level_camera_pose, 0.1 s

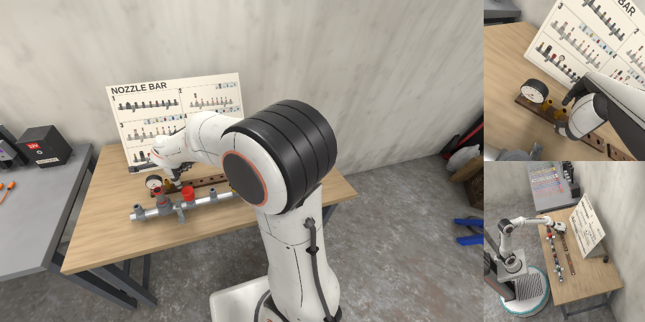R -260 623 537, 0 100 0, -28 0 96, 27, tips 21 33 177, 22 100 178, 9 62 105, -14 57 94, -30 56 85. Base. Camera 680, 0 70 72, 100 0 0
R435656384500600500472500596027t500500500i500500500m500500500r500500500l500500500 B500500500

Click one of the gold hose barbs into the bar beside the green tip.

R435656384500600500472500596025t501503500i500498500l500500499
